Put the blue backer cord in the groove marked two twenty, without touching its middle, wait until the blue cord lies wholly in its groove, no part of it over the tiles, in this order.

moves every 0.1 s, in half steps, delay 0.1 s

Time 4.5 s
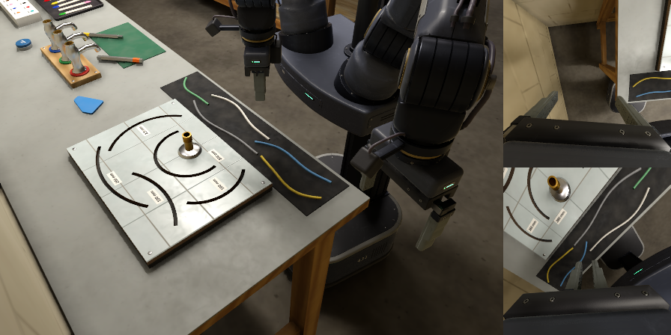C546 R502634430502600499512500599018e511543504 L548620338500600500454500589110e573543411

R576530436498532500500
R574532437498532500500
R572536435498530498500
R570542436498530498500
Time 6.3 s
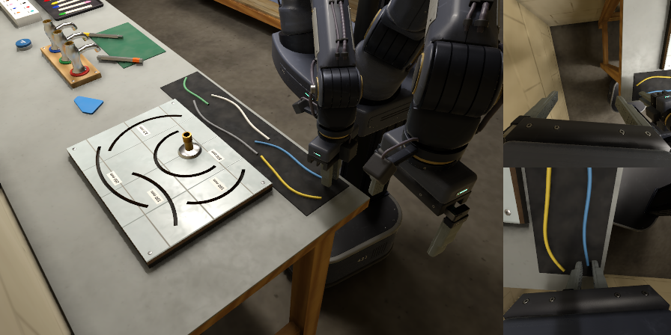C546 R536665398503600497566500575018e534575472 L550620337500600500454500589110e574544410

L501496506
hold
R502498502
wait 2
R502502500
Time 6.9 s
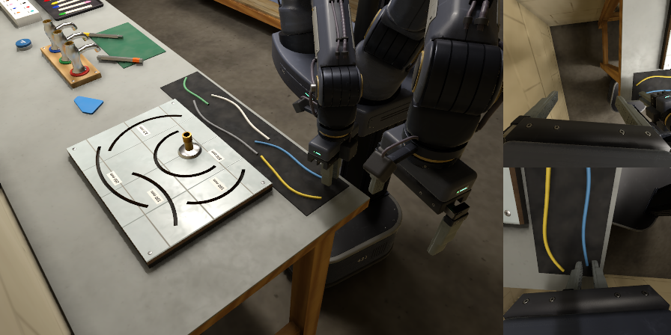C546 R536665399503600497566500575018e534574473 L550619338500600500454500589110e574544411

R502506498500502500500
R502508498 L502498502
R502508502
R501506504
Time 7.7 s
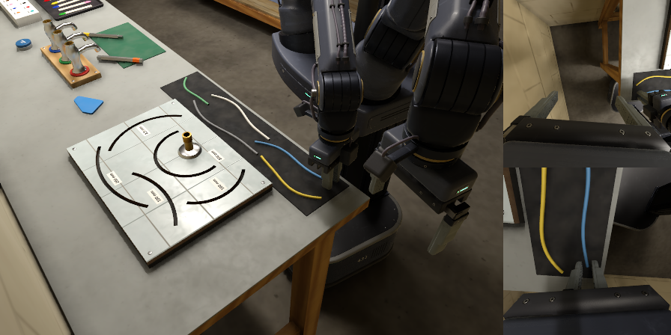C546 R537667398503600497567500575018e535576472 L550619338500600500454500589110e574544411

hold
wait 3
R500496502500498502500
R498494502500498502495
hold
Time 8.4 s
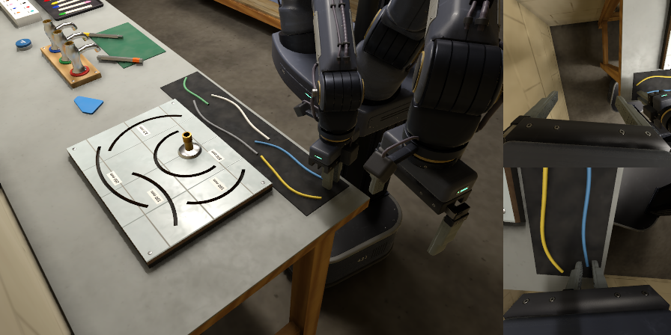C546 R537667398503600497566500575018e535576472 L550619338500600500454500589110e574544411

hold
hold
R501498504500500500496
hold
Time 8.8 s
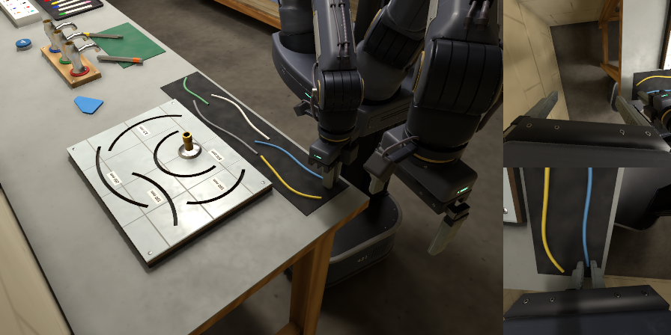C546 R537667398503600497566500575007e535576472 L550619338500600500454500589110e574544411

R502498502500500500497
hold
R502498502
R500486502
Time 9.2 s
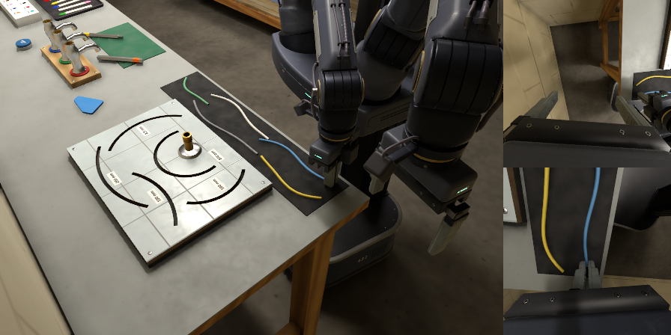C546 R537667398503600497566500575005e535576472 L550619338500600500454500589110e574544411

R500472502
R502462502500500500505
R501458504
R502450502
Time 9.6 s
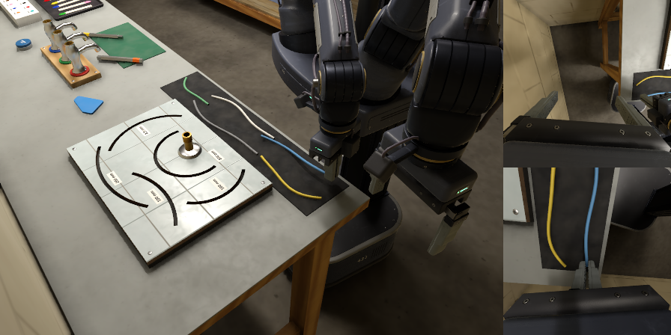C546 R537660398503600497566500575005e535574473 L550619338500600500454500589110e574544411

R501444504
R496432507500498500500
R491426515500494500500
R477424532500486500500
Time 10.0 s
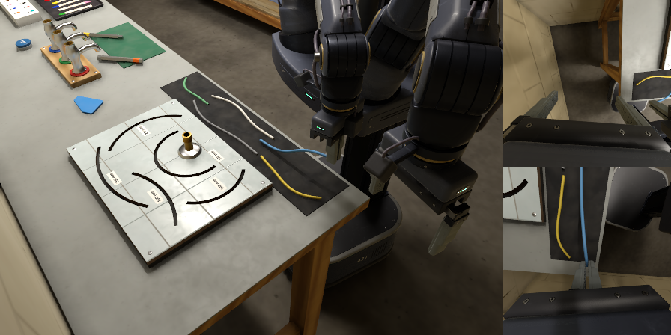C546 R536647399503600497565500576005e534569476 L550619338500600500454500589110e574544411

R462424549500478500500
R449440561500470500500
R441454570500466498500
R436464575500464498500
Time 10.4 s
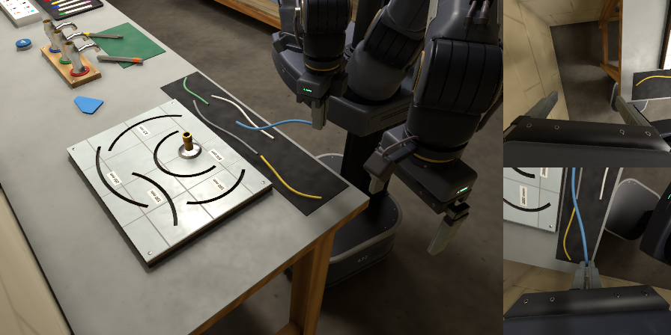C546 R527633409504600497550501587005e529556485 L550619338500600500454500589110e574544411

R434472576501464496500
R432480576499464496500
R432484572499464496500
R433486570501464494500
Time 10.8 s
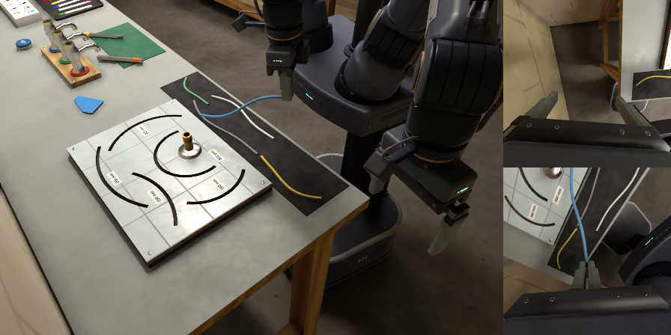C546 R512628425507600497524501597005e518545499 L550619338500600500454500589110e574544411

R431488572501464494500
R427490571501464494500
R429492569502464492500
R425494571502464490500
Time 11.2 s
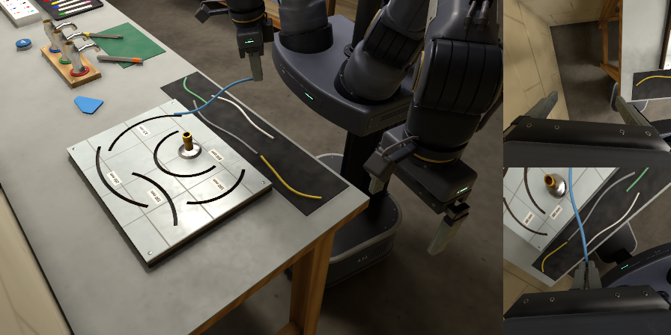C546 R497626440512599500497500600005e507540511 L550619338500600500454500589110e574544411

R423496568502464492500
R422496566502464492500
R422496562504464491500
R423498558504466491500
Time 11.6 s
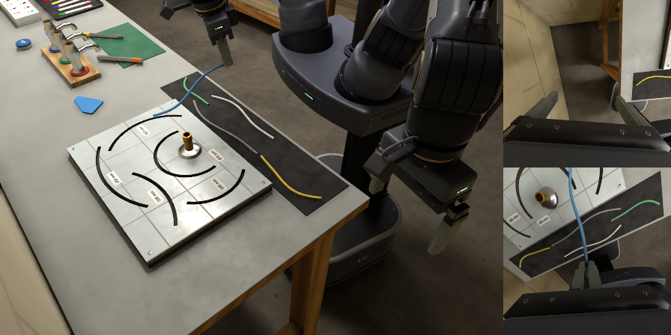C546 R480625455519598506470500595005e497540520 L550619338500600500454500589110e574544411

R426502554504468493500
R436502546505474495500
R443502540505478495500
R455502530503482495500
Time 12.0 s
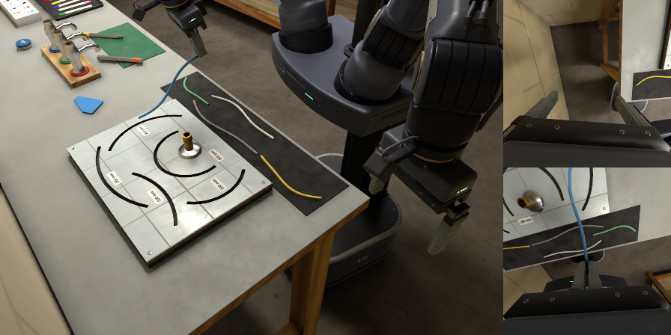C546 R465625465523596514450500587005e489543523 L550619338500600500454500589110e574544411

R463504523503486496500
R470504518502488498500
R474506515502490498500
R479508512500492498500
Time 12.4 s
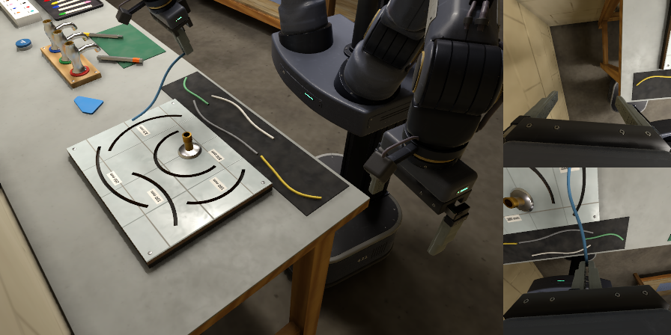C546 R457626470524595518441500580005e484546522 L550619338500600500454500589110e574544411

R484508509500494500500
hold
R499500504
R501500504500500500500
hold
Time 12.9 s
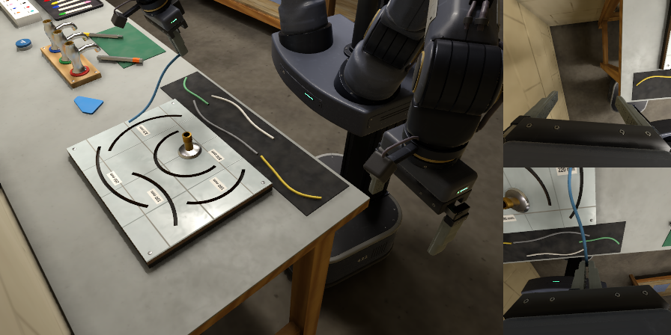C546 R454627471524595519438500578005e483548522 L550619338500600500454500589110e574544411

hold
hold
hold
hold
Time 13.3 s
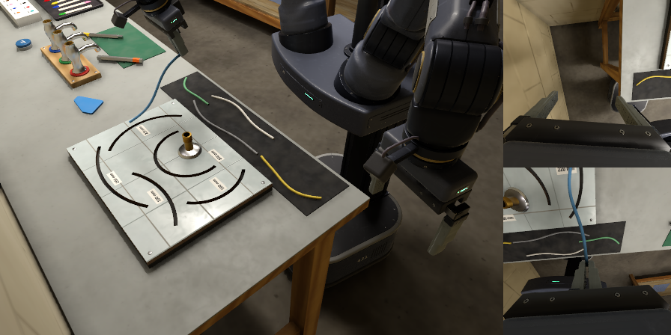C546 R454627471524595519438500578005e482548522 L550619338500600500454500589110e574544411

hold
hold
hold
hold
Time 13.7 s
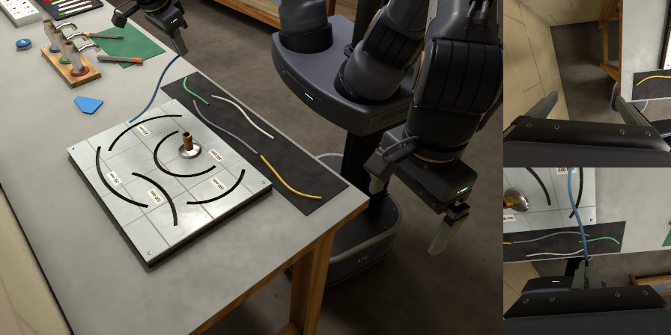C546 R454627471524595519438500578005e482548522 L550619338500600500454500589110e574544411

hold
hold
hold
R499514494498496502500
R501532486495492505500
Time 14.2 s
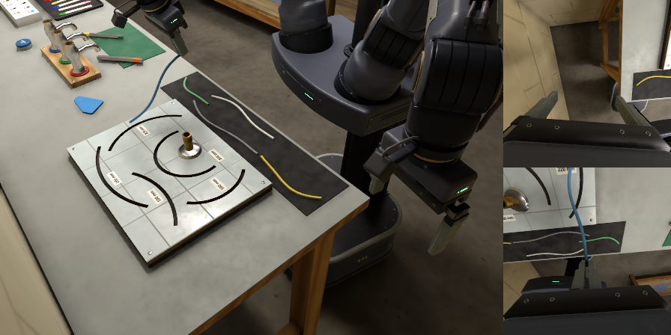C546 R454627471524595519438500578005e482548522 L550619338500600500454500589110e574544411

R500544482495492507500
R498546481492492509500
R495550483490490508500
R493554484490488510500
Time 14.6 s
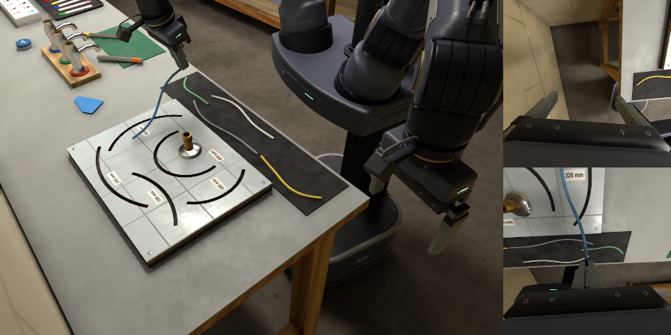C546 R453636467518597517433500575005e482549519 L550619338500600500454500589110e574544411

R490560488489488512500
R486558489487488512500
R485554493488490510500
R485548495488492510500
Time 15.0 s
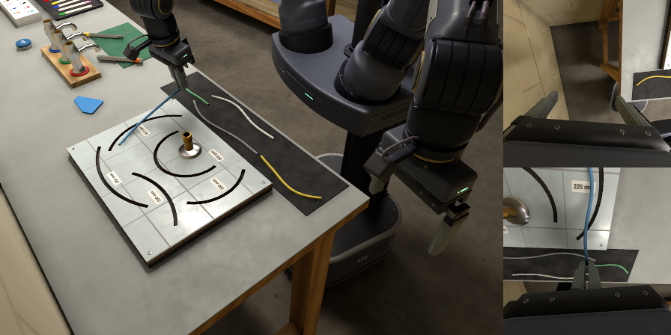C546 R451649464510599511427500568005e480552517 L550619338500600500454500589110e574544411

R487540495488492510500
R491536496490492508500
R492530498493494507500
R494522499493496505513
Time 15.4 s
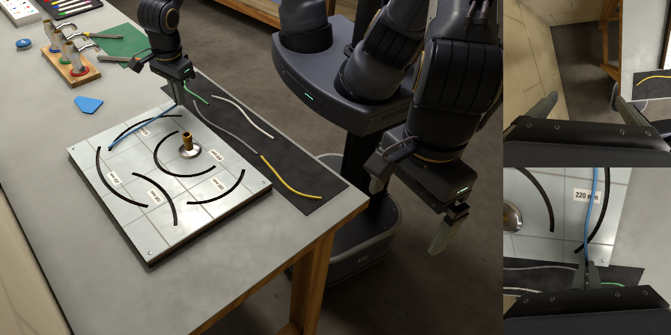C546 R448659462502600503423500563005e478554516 L550619338500600500454500589110e574544411

R496510501
hold
R500498502
hold
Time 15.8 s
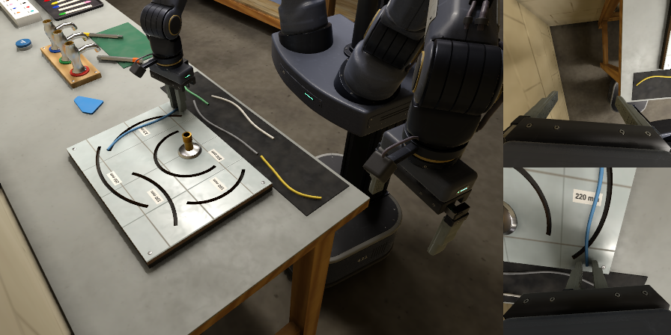C546 R447662462500600500422500562018e477555516 L550619338500600500454500589110e574544411

hold
hold
R502498502500508502500
R504498503500514502495
hold
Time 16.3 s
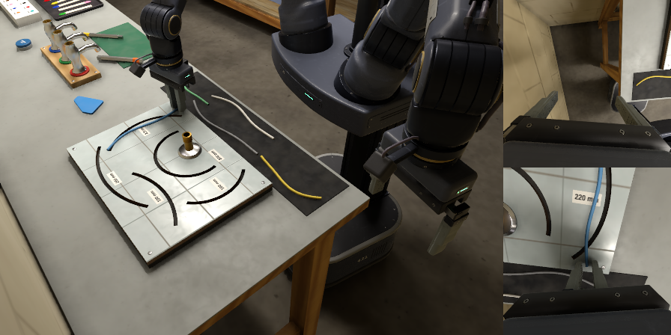C546 R447662462500600500423500564018e477554516 L550619338500600500454500589110e574544411

R502500502500504500500
R500500502
hold
R502498502498500500496
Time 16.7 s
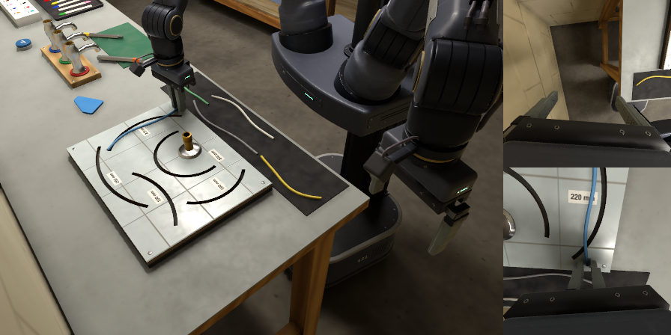C546 R447662462500600500426499567013e478554515 L550619338500600500454500589110e574544411

R502498502
R500498502500500500497
hold
hold
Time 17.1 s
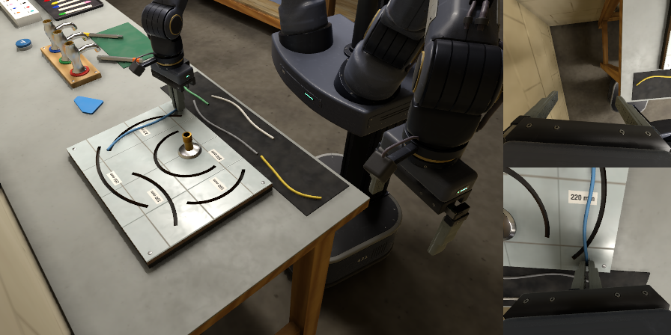C546 R447662462500600500426500567005e478554515 L550619338500600500454500589110e574544411

hold
hold
hold
R504492503505502493500
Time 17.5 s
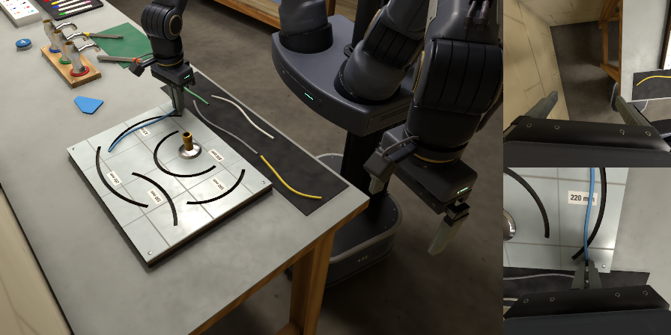C546 R447662462500600500426500567005e478554515 L550619338500600500454500589110e574544411

R505484503513504488500
R505480505515508485500
R505482507515514485500
R504486513513522486500
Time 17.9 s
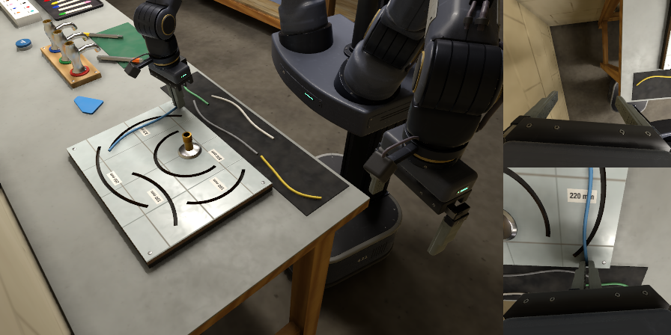C546 R448659462507599507428500570005e477556513 L550619338500600500454500589110e574544411

R501492516508526491500
R501496516505526495500
R501496515503524495500
R499500506500516498500
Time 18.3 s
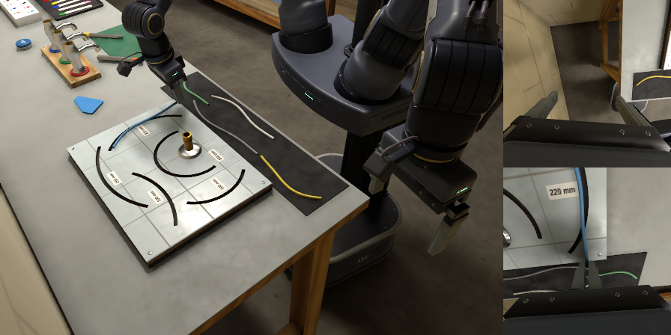C546 R448657464517598512442500582005e475558513 L550619338500600500454500589110e574544411

R498504498
R497508493499500504500
R498508491497498504500
R498508491497498504500
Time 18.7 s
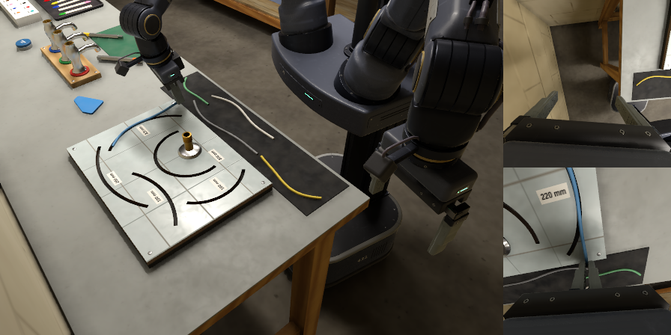C546 R448658464518598511448500585005e475559512 L550619338500600500454500589110e574544411

R500508492497498504500
R501506496
hold
hold
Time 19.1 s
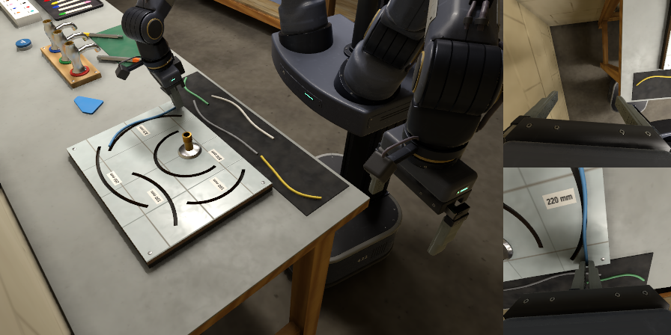C546 R447660462516598510447500585005e475559511 L550619338500600500454500589110e574544411

hold
hold
hold
hold
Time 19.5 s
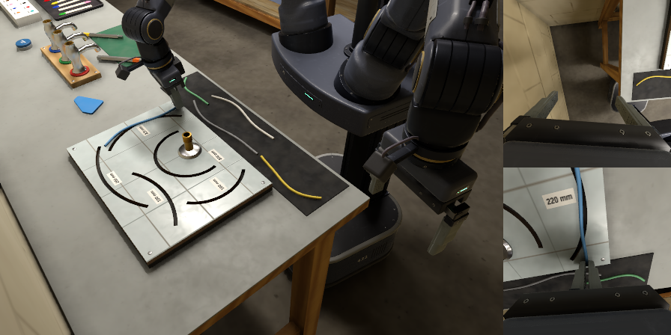C546 R447660462516598510447500585005e475559511 L550619338500600500454500589110e574544411

hold
hold
hold
hold
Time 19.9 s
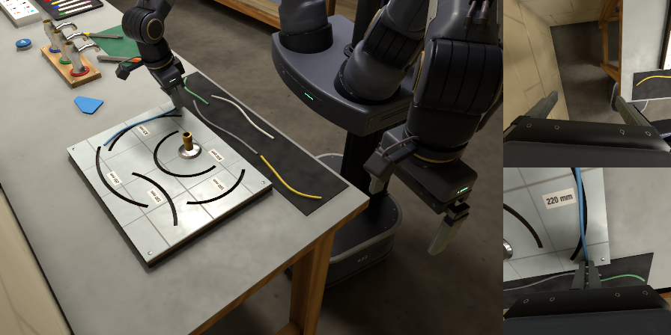C546 R448660462516598510447500585004e475559511 L550619338500600500454500589110e574544411

hold
R505496503500490502500
R509492504498482502500
R511490504498482500500
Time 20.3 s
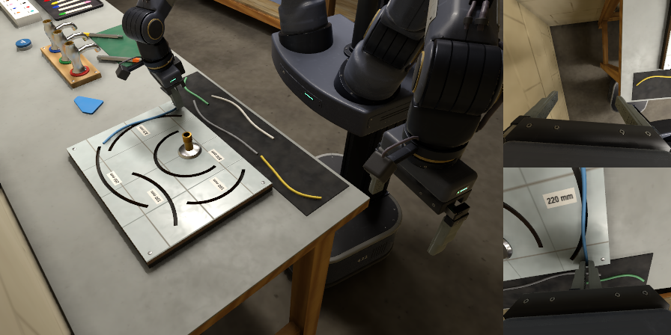C546 R448660462515598510444500583004e475559511 L550619338500600500454500589110e574544411

R509492506500484500500
R511492506500486500500
R511492506500490500500
R511492506
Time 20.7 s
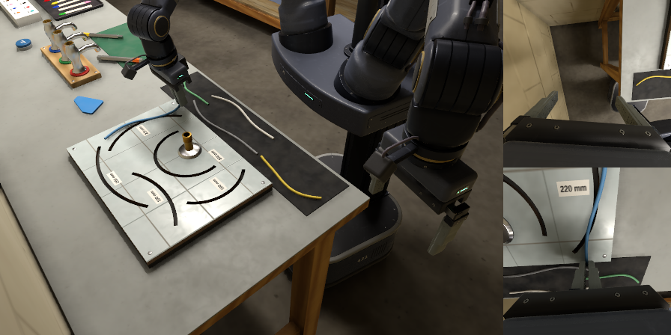C546 R450658463514598512434500575004e476557512 L550619338500600500454500589110e574544411

R511494508
R511494508
R511494506500502500500
R511494506500504500500
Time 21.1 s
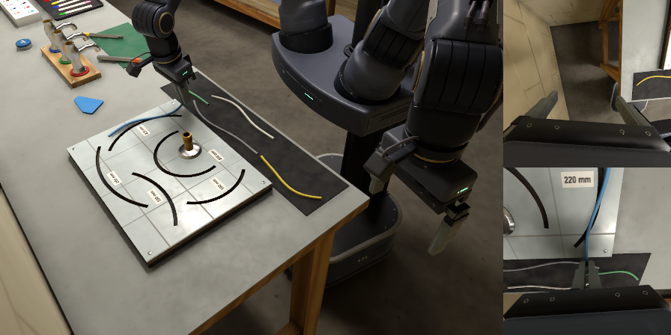C546 R452657464513598512433500574004e478556513 L550619338500600500454500589110e574544411

R511496508500506498500
R511496508500506498500
R511496508502508498500
R511494508502510498500
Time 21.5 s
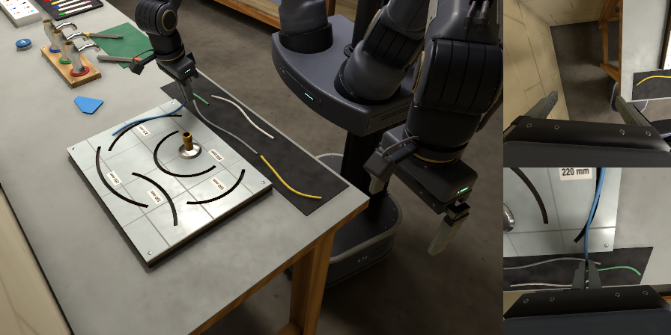C546 R454656465515598512436500577004e478554514 L550619338500600500454500589110e574544411

R509496508500510498500
R505498505
hold
hold
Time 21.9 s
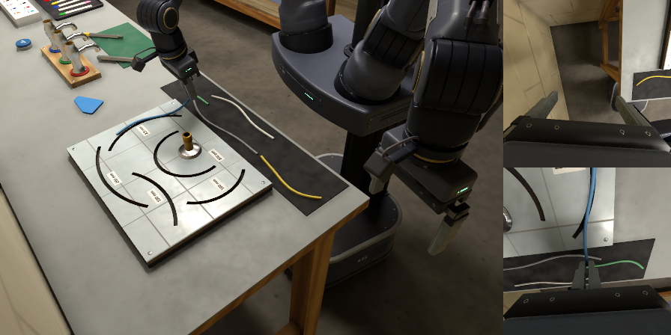C546 R456656466516598512441500580004e479553515 L550619338500600500454500589110e574544411

R500502498495488507500
R498506491489476514500
R494510489484474517500
R488512487482476519500
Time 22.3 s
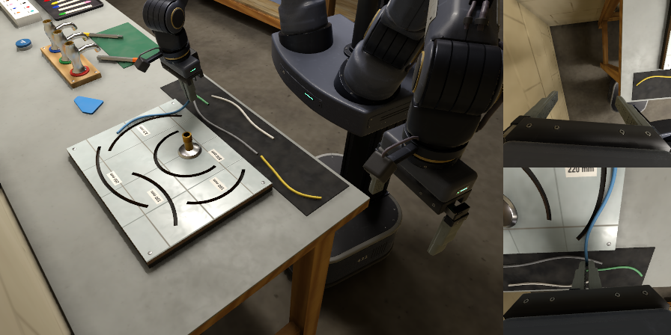C546 R456657464508599508432500573004e480552515 L550619338500600500454500589110e574544411

R484512489480482518500
R484512489480488516500
R484514491483492513500
R487512493485494511518
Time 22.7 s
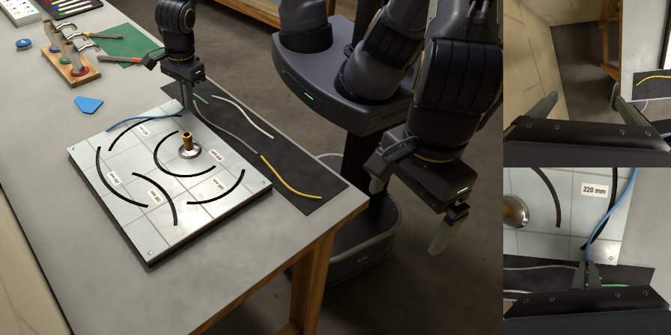C546 R452660461495600494423500564004e481550518 L550619338500600500454500589110e574544411

R493506496
hold
hold
hold
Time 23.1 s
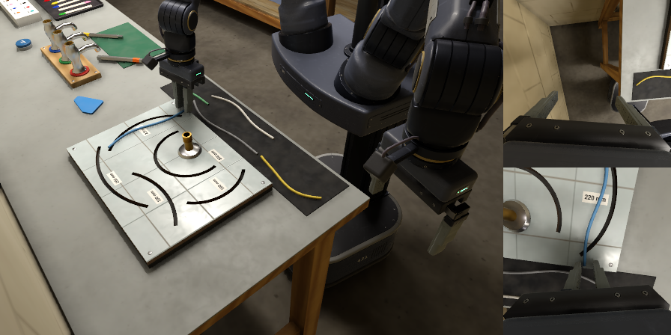C546 R451662460492599489422500563022e481550518 L550619338500600500454500589110e574544411

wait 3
R502498502503504496500
R504498501510514490500
R505500497517520487496
R505502497517522485500
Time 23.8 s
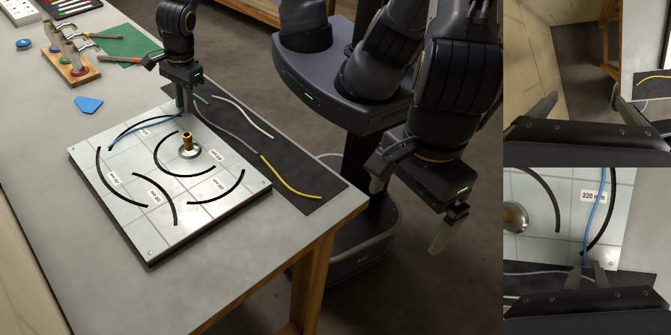C546 R451661460495600493425501566022e481551517 L550619338500600500454500589110e574544411

R504502499513516486500
R502502502505508493500
R502502502
R502504502
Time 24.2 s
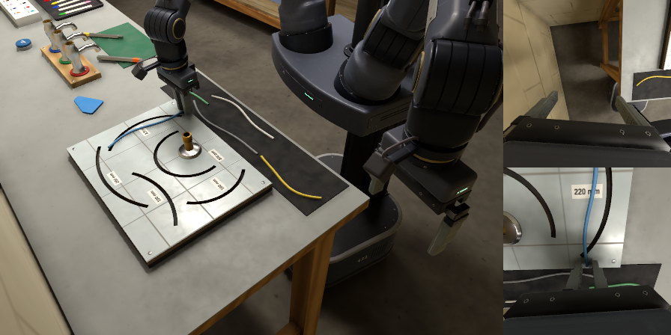C546 R452662459503600503433500575018e479555512 L550619338500600500454500589110e574544411

R500504502
R500498502
hold
hold
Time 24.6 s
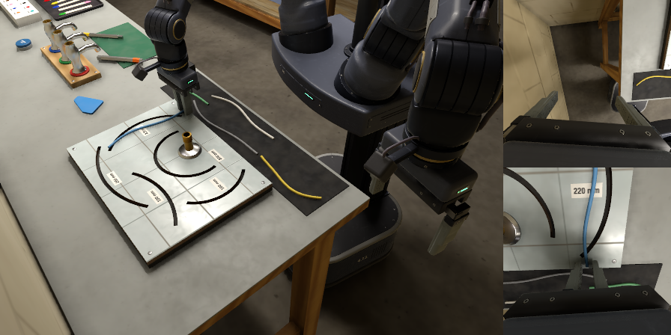C546 R452662459503600503433500575018e479555512 L550619338500600500454500589110e574544411

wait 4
R501496504500500500495
hold
hold
hold
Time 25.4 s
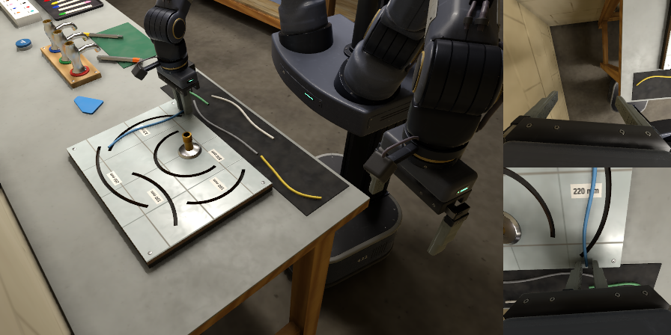C546 R452662459503600503433500575018e479555512 L550619338500600500454500589110e574544411

R500498502500500500495
hold
R502498502500500500497
R502500502
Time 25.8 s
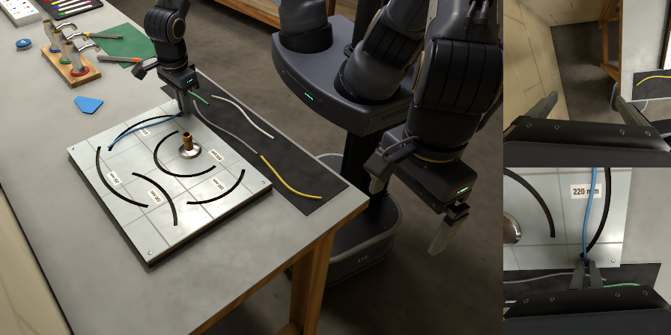C546 R451662459503600503433500575009e479555512 L550619338500600500454500589110e574544411

hold
hold
R500498502500500502497
hold
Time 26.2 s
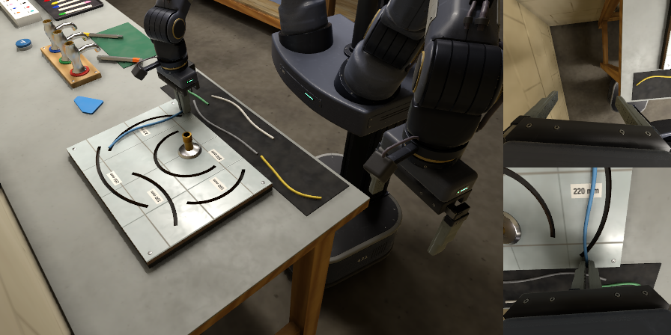C546 R452662459503600503433500575004e479555512 L550619338500600500454500589110e574544411

hold
R502500502500500500505
hold
hold
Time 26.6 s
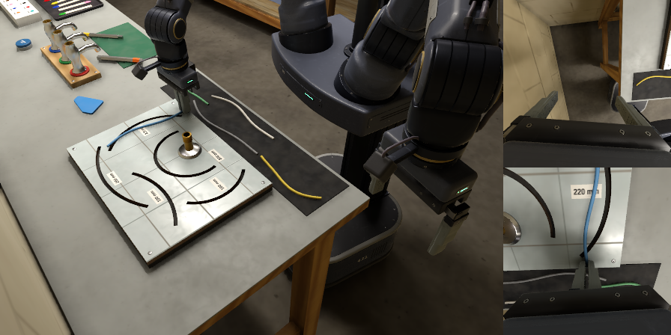C546 R452662459503600503433499575004e479555512 L550619338500600500454500589110e574544411

hold
hold
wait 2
R499492506501498496500
R495486507504496493500
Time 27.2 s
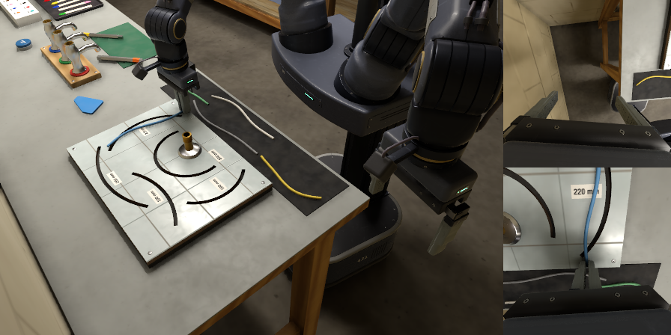C546 R452662459503600503433499575005e479555512 L550619338500600500454500589110e574544411

R493484507504496493500
R495486507505498495500
R496488509505498495500
R496490507505500495500
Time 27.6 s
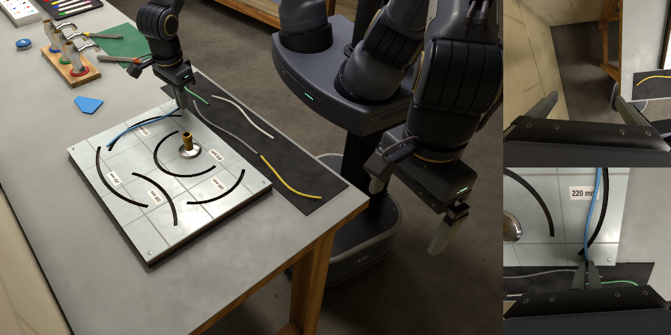C546 R450659460508600506432500573005e478556513 L550619338500600500454500589110e574544411

R496492507505500495500
R496494507505500495500
R496496509505500495500
R496498509505502495500
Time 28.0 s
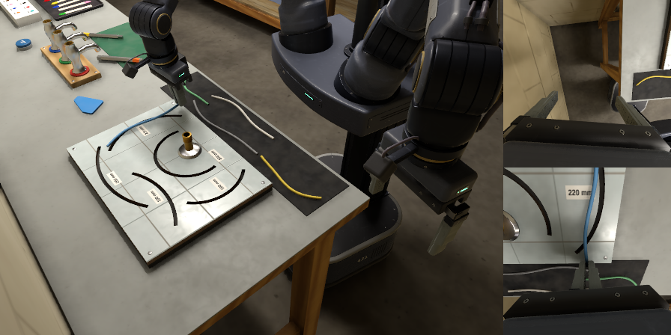C546 R449658462511599510431500573005e477557512 L550619338500600500454500589110e574544411

R500500512505504495500
R502500513503506495500
R504500513503508495500
R504500513503510496500
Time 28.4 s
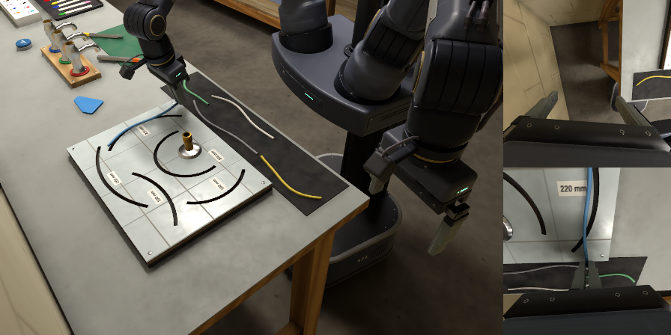C546 R449658463516598513433501575005e475558512 L550619338500600500454500589110e574544411

R505500515505512497500
R507500516503512495500
hold
R501500504500502500500
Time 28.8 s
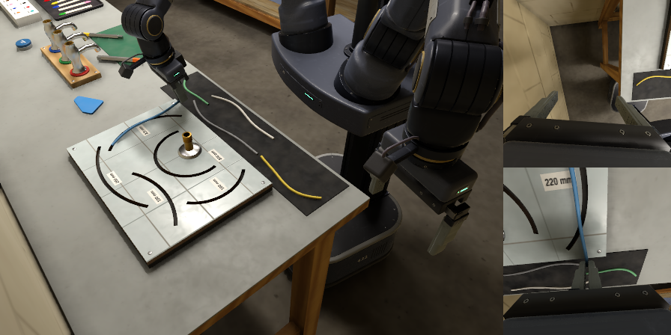C546 R450658466520597515440501580005e475559513 L550619338500600500454500589110e574544411

hold
hold
hold
hold
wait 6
